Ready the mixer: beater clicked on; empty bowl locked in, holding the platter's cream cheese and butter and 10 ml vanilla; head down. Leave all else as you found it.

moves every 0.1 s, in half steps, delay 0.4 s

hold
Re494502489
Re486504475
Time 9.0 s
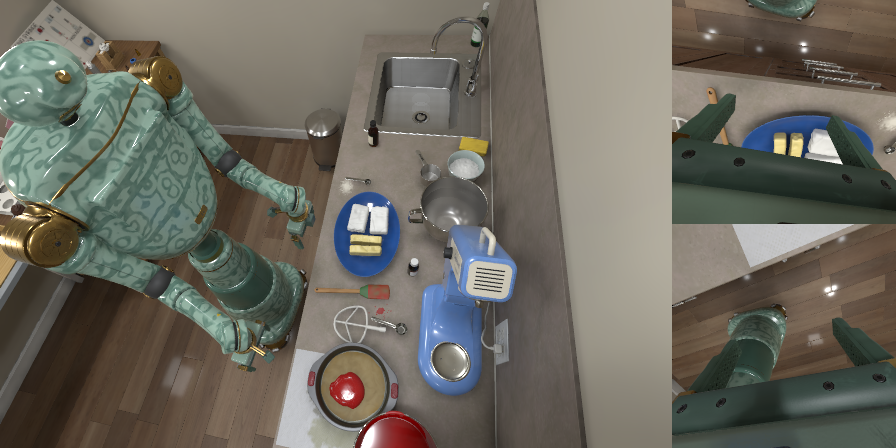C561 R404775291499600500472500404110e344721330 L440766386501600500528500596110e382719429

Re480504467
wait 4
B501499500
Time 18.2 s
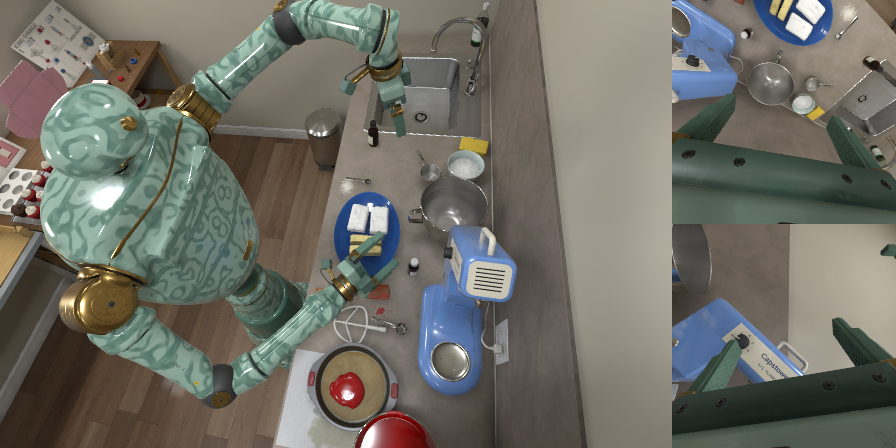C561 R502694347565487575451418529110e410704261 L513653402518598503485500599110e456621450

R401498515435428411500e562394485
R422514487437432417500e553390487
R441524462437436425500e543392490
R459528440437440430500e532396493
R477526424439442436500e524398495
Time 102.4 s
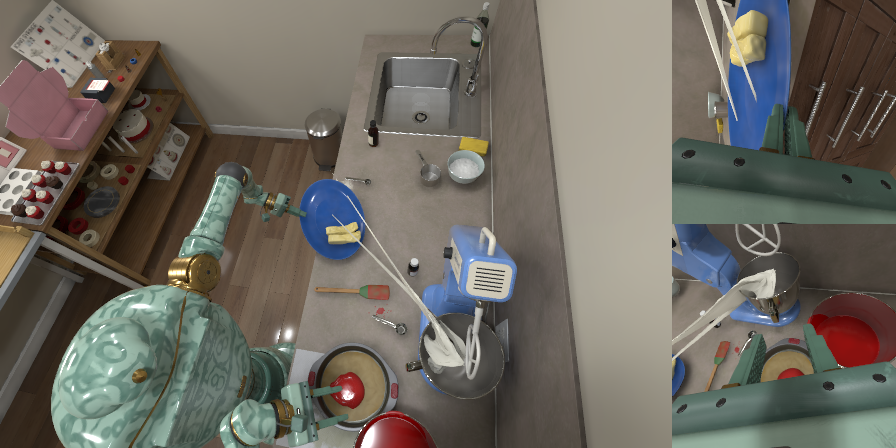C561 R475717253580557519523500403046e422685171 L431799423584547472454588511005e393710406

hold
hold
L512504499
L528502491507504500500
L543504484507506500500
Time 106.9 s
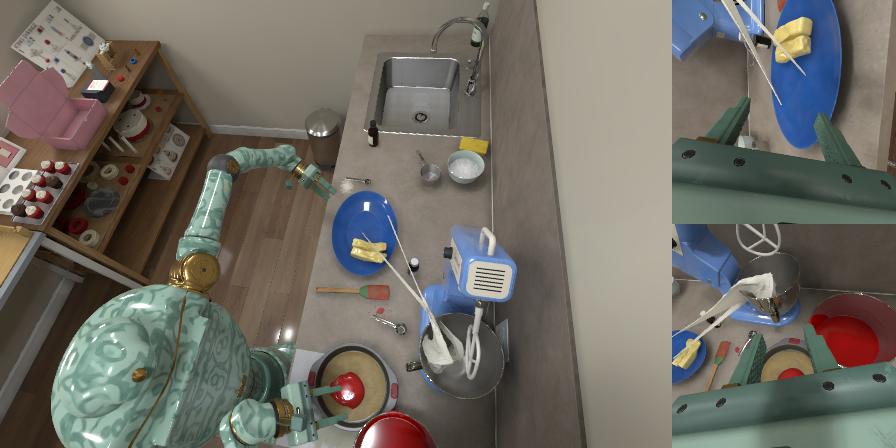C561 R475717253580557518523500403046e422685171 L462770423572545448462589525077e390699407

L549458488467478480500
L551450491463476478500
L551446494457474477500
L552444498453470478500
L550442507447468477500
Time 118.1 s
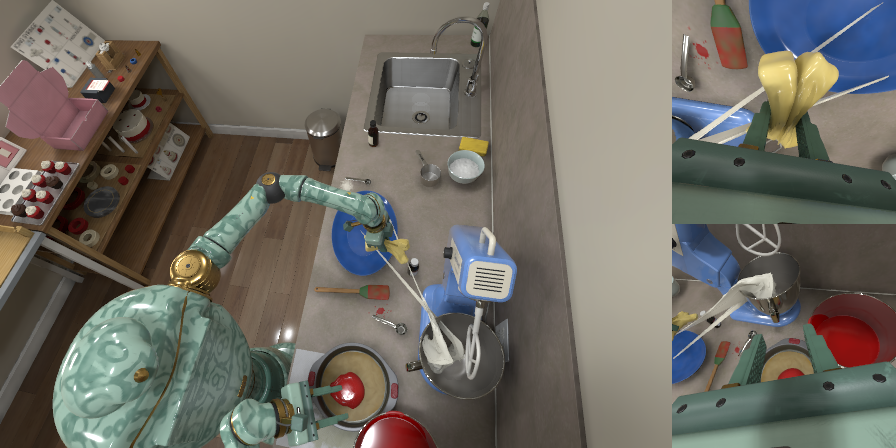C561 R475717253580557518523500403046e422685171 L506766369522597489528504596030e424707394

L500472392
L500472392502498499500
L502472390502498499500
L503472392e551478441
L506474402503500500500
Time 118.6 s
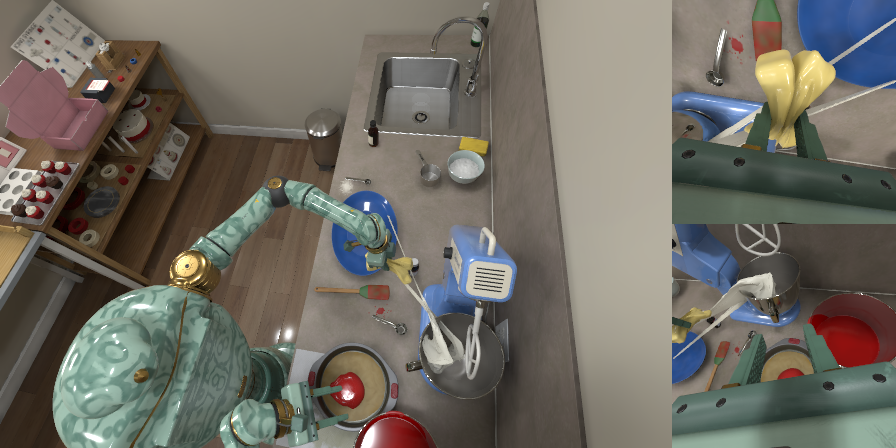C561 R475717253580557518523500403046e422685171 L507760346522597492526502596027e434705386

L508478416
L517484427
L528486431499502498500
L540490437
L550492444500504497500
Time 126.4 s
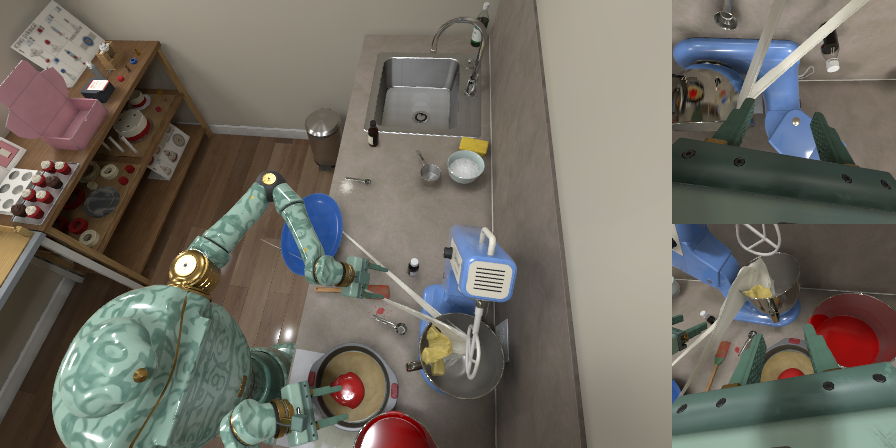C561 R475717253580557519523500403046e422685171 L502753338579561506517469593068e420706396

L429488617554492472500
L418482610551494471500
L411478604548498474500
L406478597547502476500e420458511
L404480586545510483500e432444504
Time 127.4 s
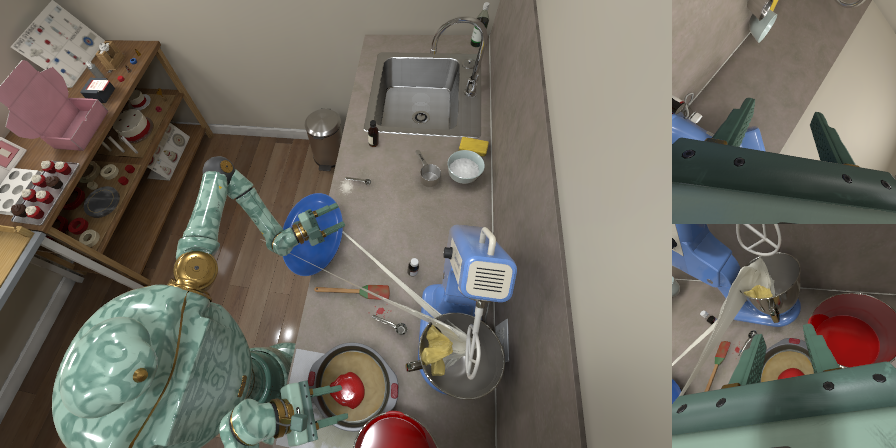C561 R475717253580557519523500403046e422685171 L466751397592496539481409536068e380696407

L436488506523536520500e500430477
L442490499520534523500e507434477
L446492496517532525500e513442475
L452494494513528523500
L461496495510524523500
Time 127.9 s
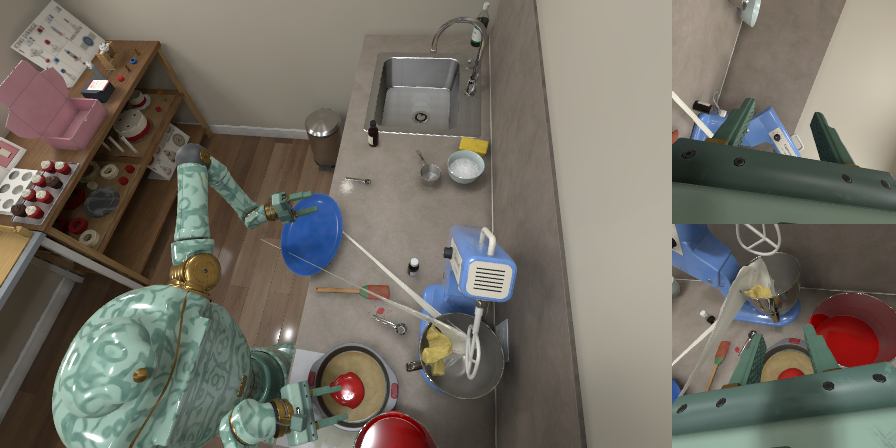C561 R475717253580557518523500403046e422685171 L446746405600497509496401512068e375676402

L468498497507518520500
L475498497505512514500
L486498498503508508500
L494498499
hold
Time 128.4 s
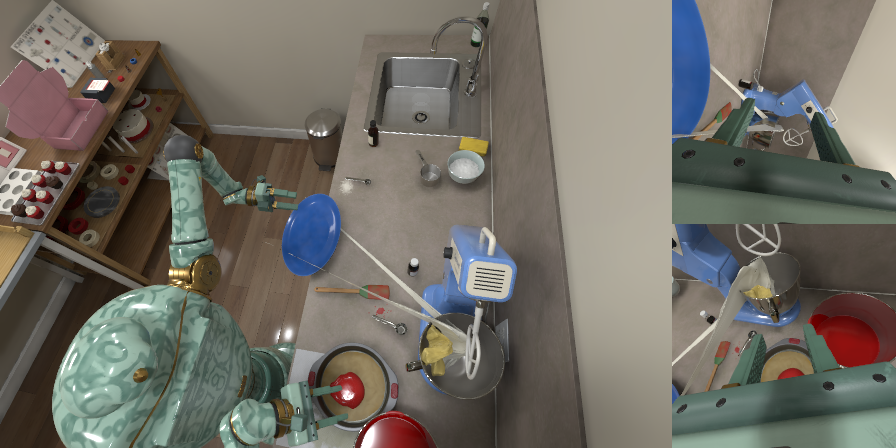C561 R475717253580557518523500403046e422685171 L433745404597519484519402498068e378663396

hold
hold
L474532505500500507491
L444564510502500516481
L431578512505500519500
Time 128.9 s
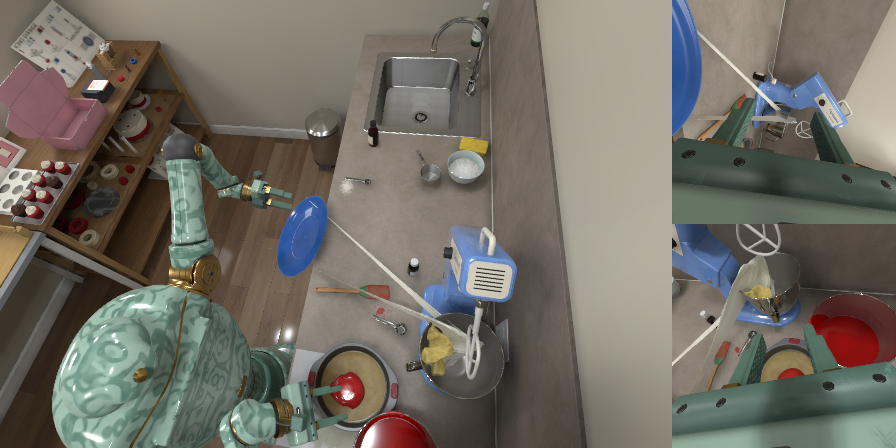C561 R475717253580557518523500403046e422685171 L431745403595524480524403495068e379662395

L431578512505500519491
L433578511505500519500
L434576513505500519491
L439576512505500519500
L443576511503500518500
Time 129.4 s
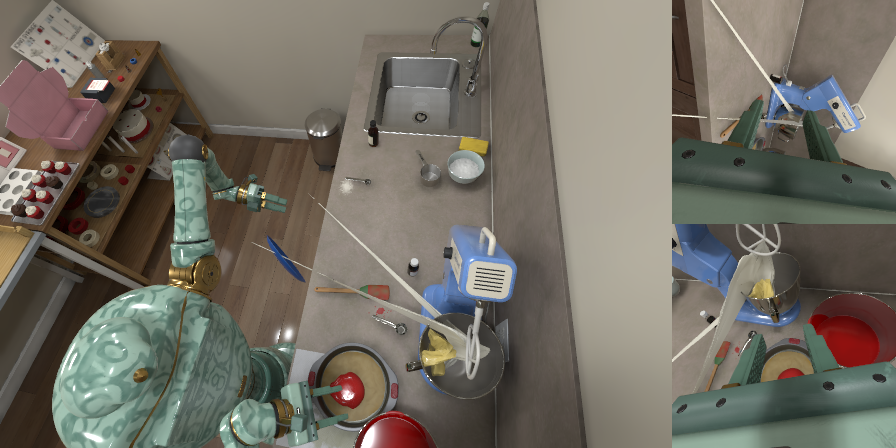C561 R474717253580557519523500403046e422685171 L420757406592534481534406493040e381671400

L456572508503500513500e526576518
L468570504e538582514
L478570501501500504500e530588510
L486564501e524582505
L493538500
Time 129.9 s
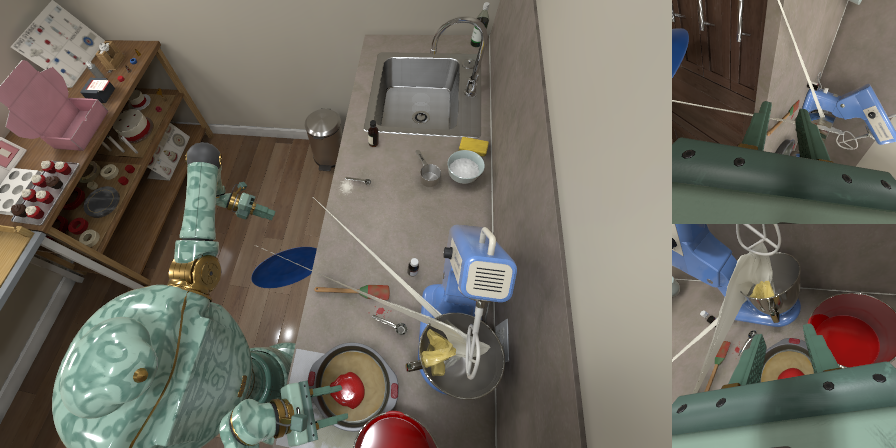C561 R474717253580557519523500403046e422685171 L404778409585549482548413490031e385687406

L496514501
hold
hold
hold
hold
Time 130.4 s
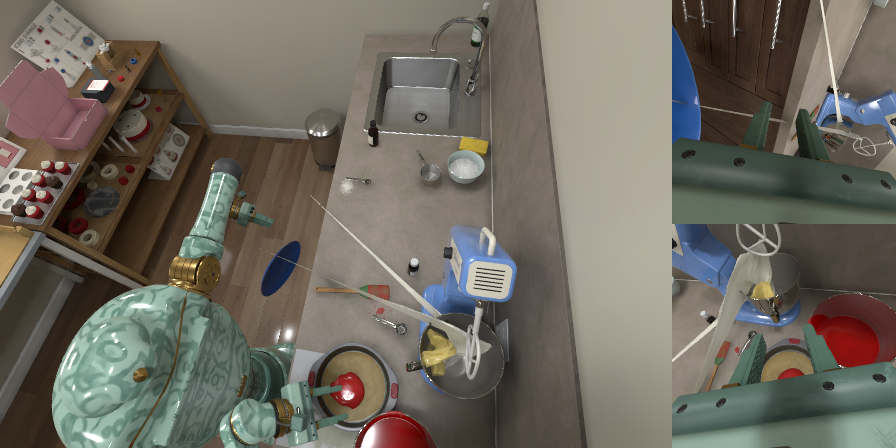C561 R475717253580557518523500403046e422685171 L400792409584551482550414489031e390703407

hold
hold
hold
hold
hold
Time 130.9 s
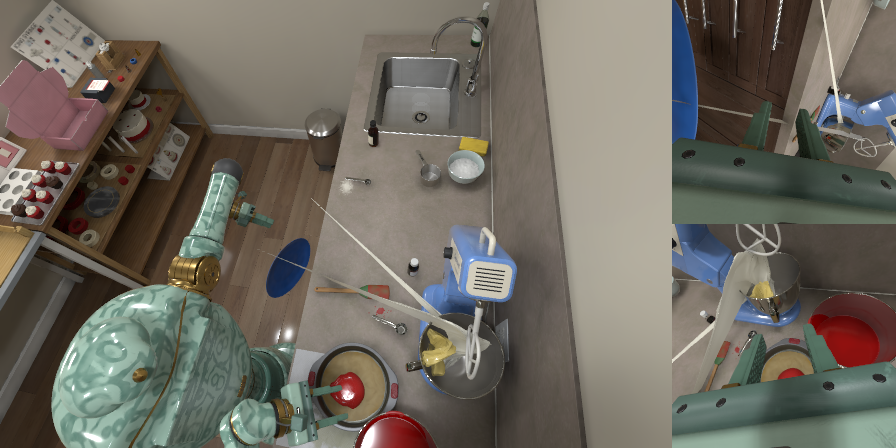C561 R475717253580557518523500403046e422685171 L400792409584551482550414489031e390703407

hold
hold
hold
hold
hold
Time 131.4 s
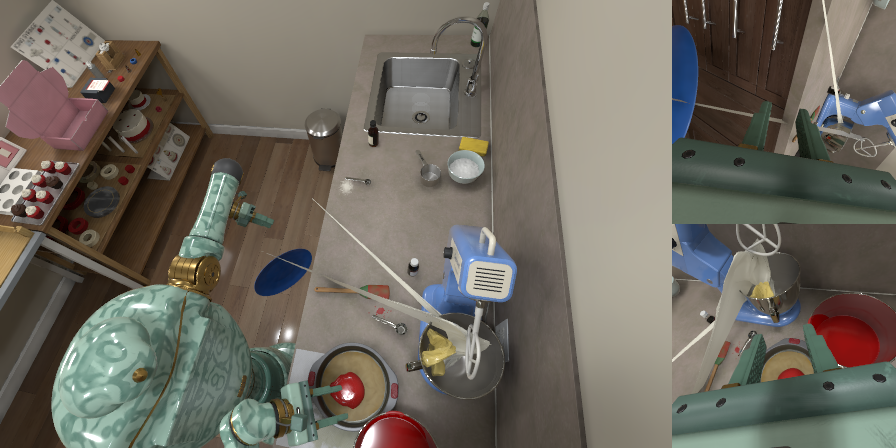C561 R475717253580557518523500403046e422685171 L400792409584551482550414489031e390703407

hold
hold
hold
hold
hold
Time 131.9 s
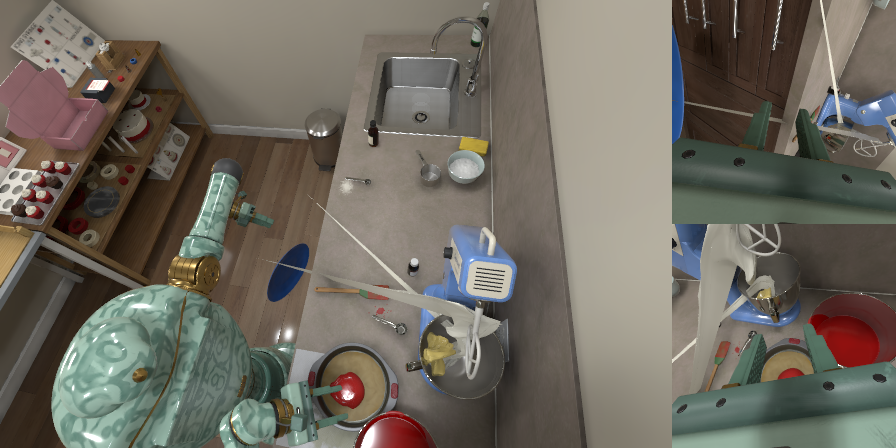C561 R475717253580557518523500403046e422685171 L400792409584551482550414489031e390703407

hold
hold
hold
hold
hold
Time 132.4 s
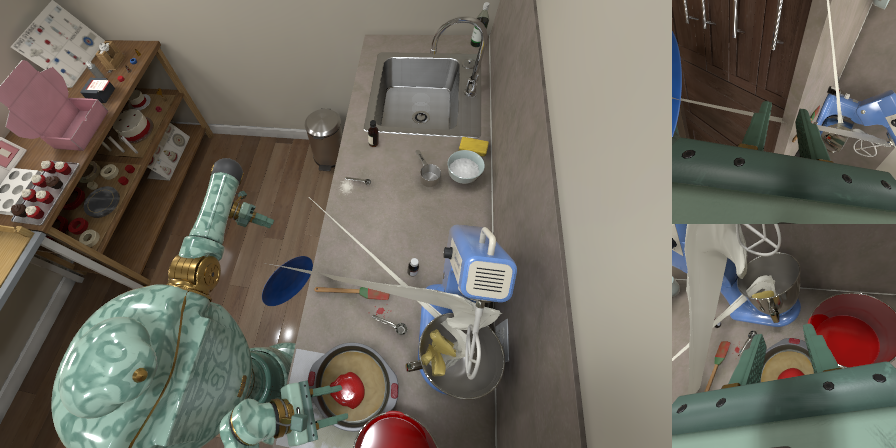C561 R475717253580557518523500403046e422685171 L400792409584551482550414489031e390703407

hold
hold
hold
hold
hold
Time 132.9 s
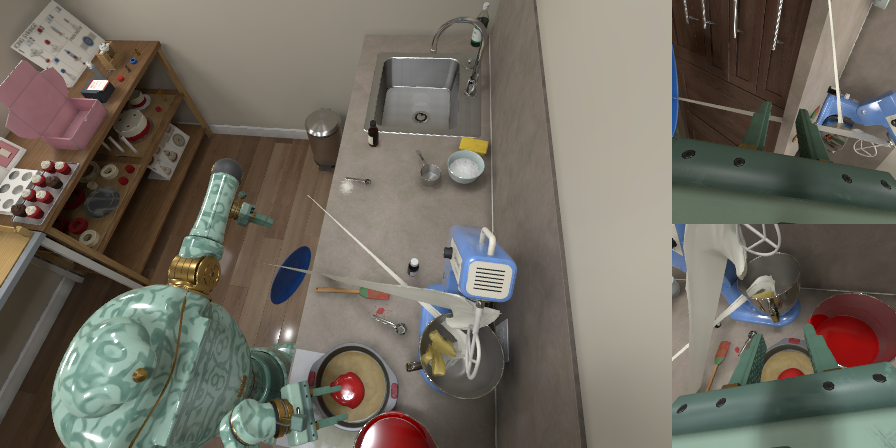C561 R475717253580557518523500403046e422685171 L400792409584551482550414489031e390703407

hold
hold
hold
hold
hold
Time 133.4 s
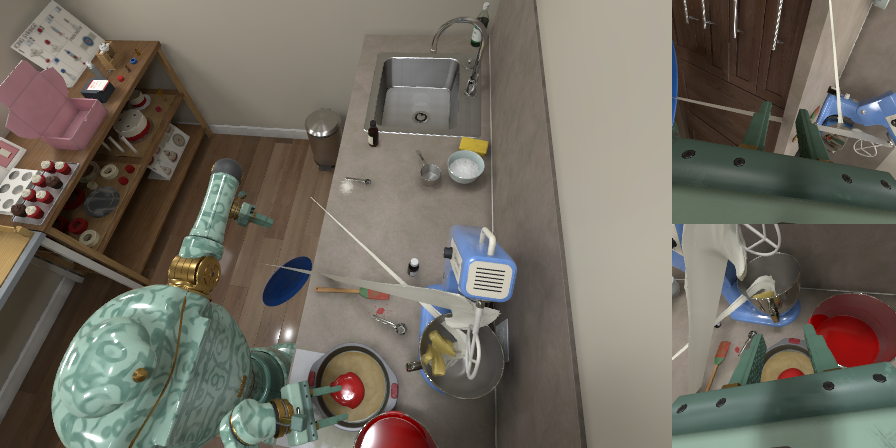C561 R475717253580557518523500403046e422685171 L400792409584551482550414489031e390703407

hold
hold
hold
hold
hold
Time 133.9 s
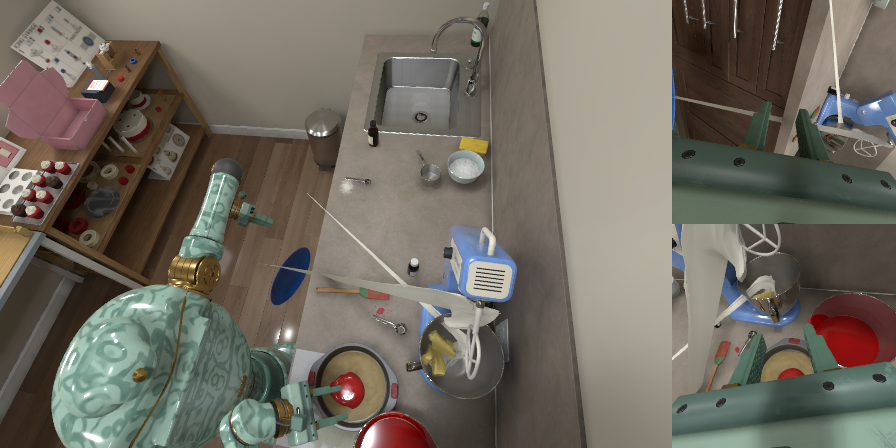C561 R475717253580557518523500403046e422685171 L400792409584551482550414489031e390703407

hold
hold
hold
hold
hold
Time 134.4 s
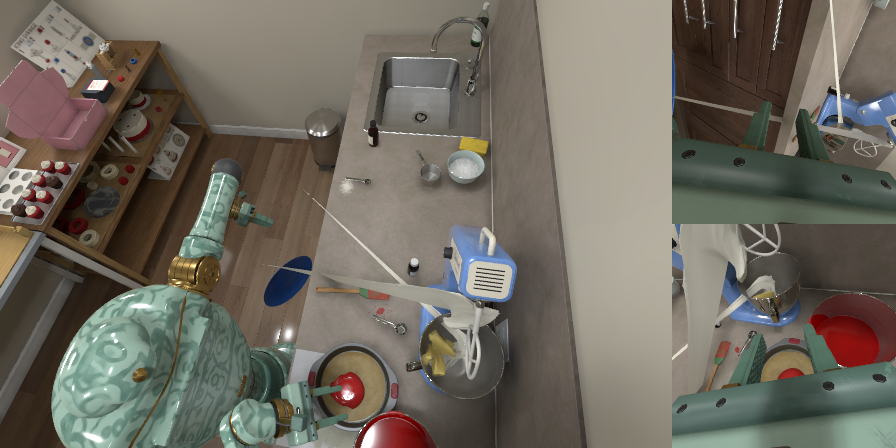C561 R475717253580557518523500403046e422685171 L400792409584551482550414489031e390703407

hold
hold
hold
hold
hold
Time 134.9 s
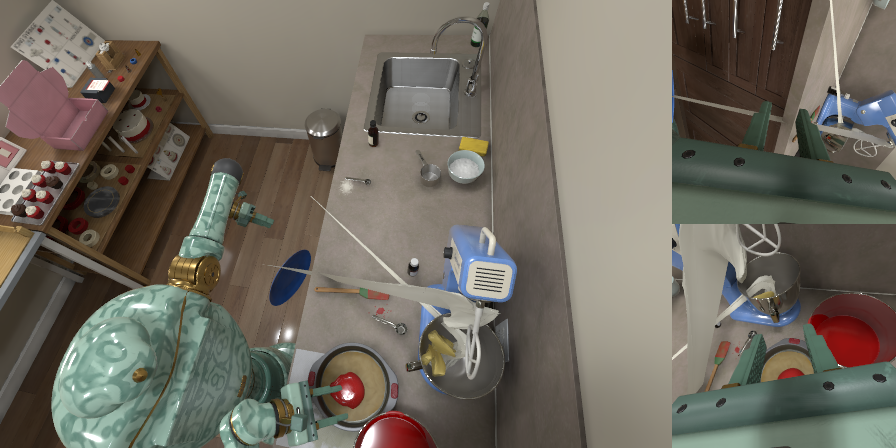C561 R475717253580557518523500403046e422685171 L400792409584551482550414489031e390703407

hold
hold
hold
hold
hold
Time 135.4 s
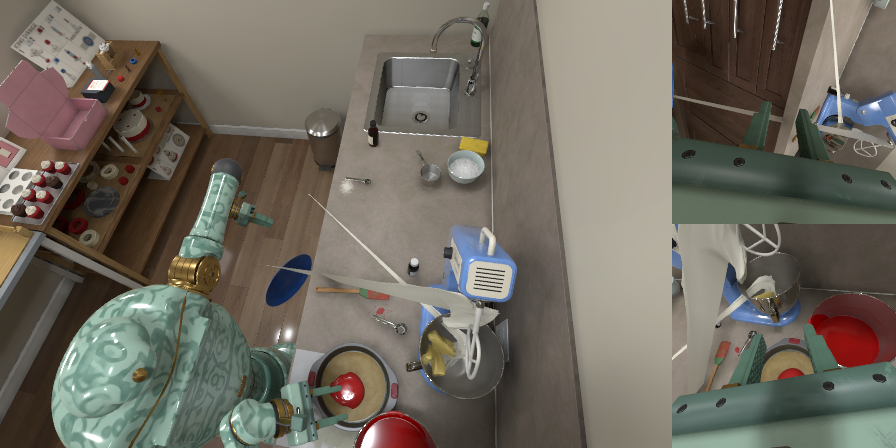C561 R475717253580557518523500403046e422685171 L400792409584551482550414489031e390703407

hold
hold
hold
hold
hold
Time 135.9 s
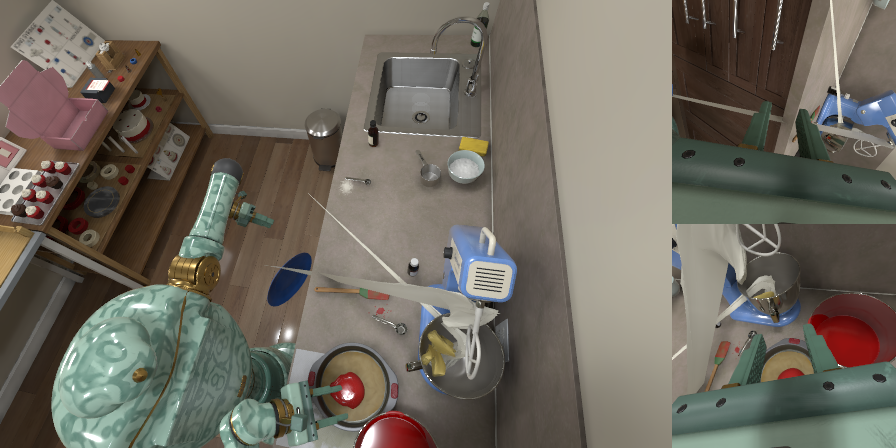C561 R475717253580557518523500403046e422685171 L400792409584551482550414489031e390703407

hold
hold
hold
hold
hold
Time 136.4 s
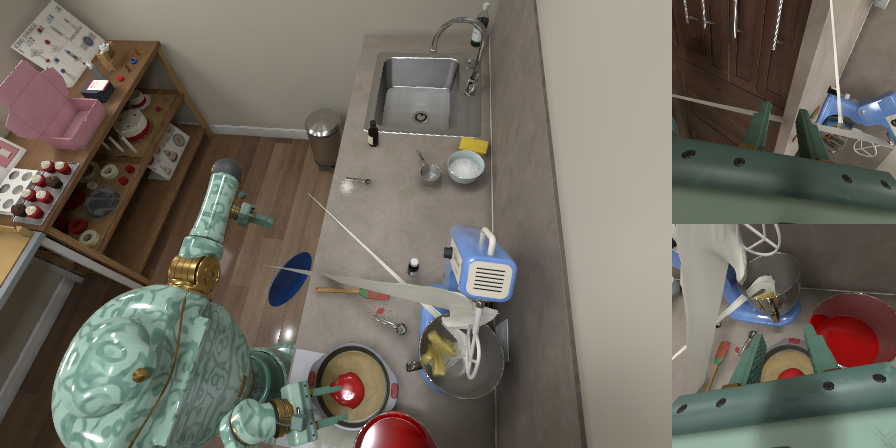C561 R475717253580557518523500403046e422685171 L400792409584551482550414489031e390703407

hold
hold
hold
hold
hold
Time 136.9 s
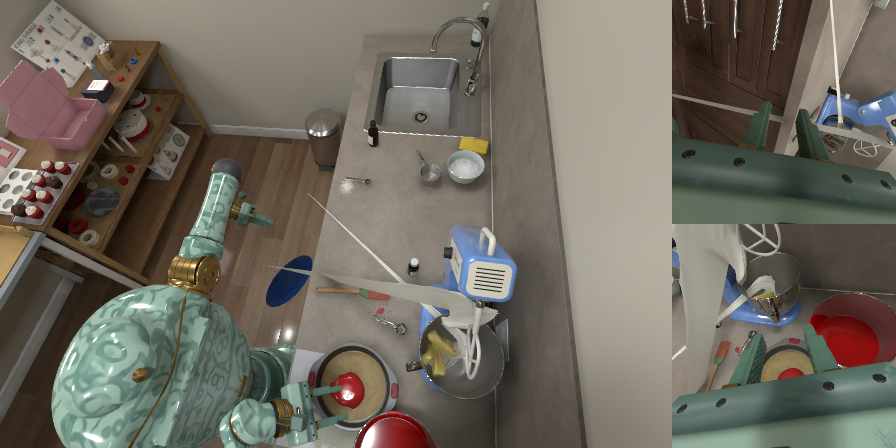C561 R475717253580557518523500403046e422685171 L400792409584551482550414489031e390703407

hold
hold
hold
hold
hold
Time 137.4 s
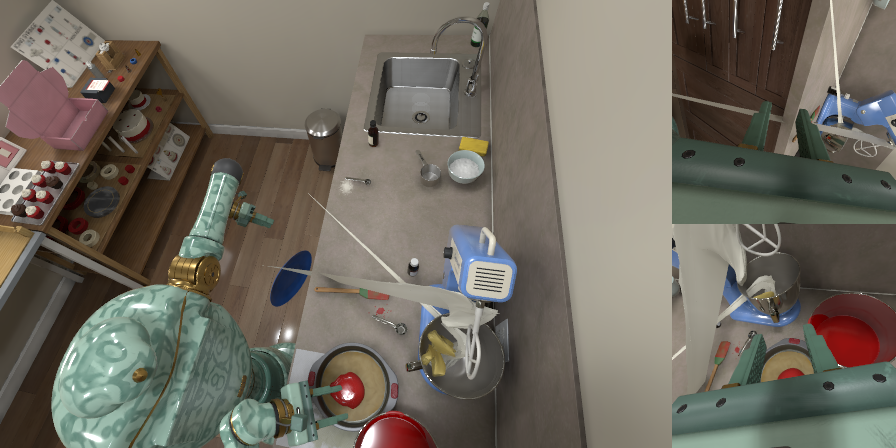C561 R475717253580557518523500403046e422685171 L400792409584551482550414489031e390703407

hold
hold
hold
hold
hold
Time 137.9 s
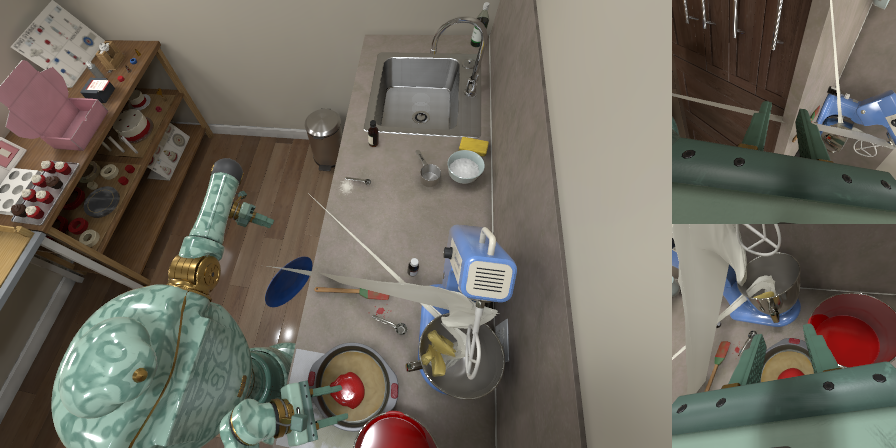C561 R475717253580557518523500403046e422685171 L400792409584551482550414489031e390703407

hold
hold
hold
hold
hold
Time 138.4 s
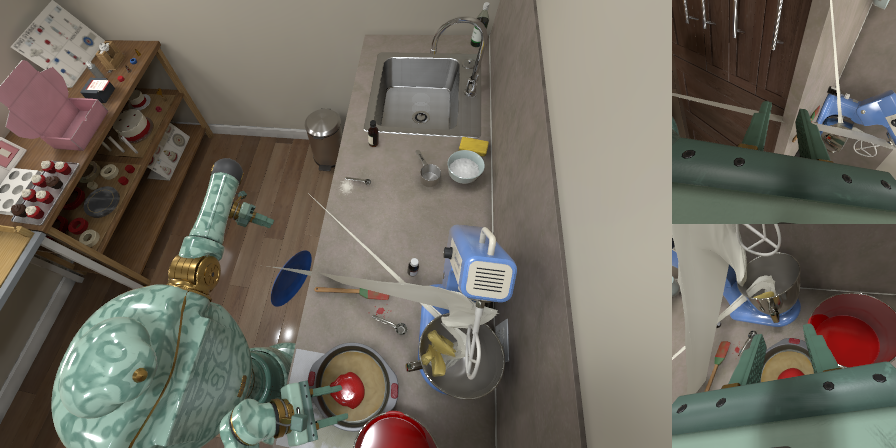C561 R475717253580557518523500403046e422685171 L400792409584551482550414489031e390703407

hold
hold
hold
hold
hold
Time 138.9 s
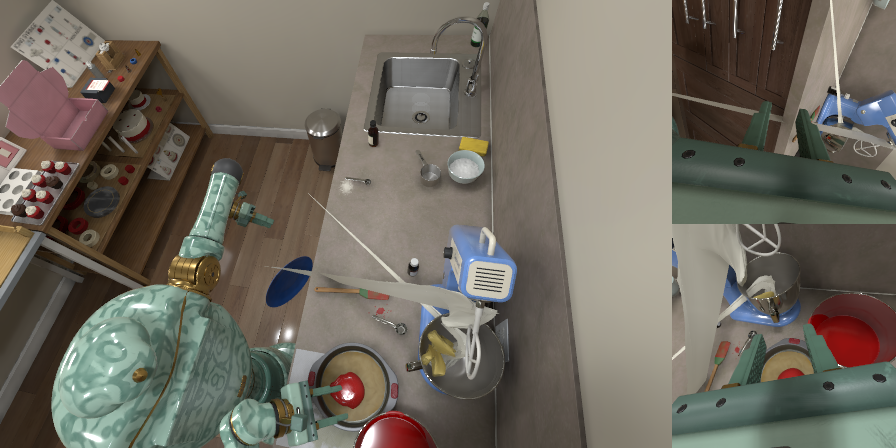C561 R475717253580557518523500403046e422685171 L400792409584551482550414489031e390703407

hold
hold
hold
hold
hold
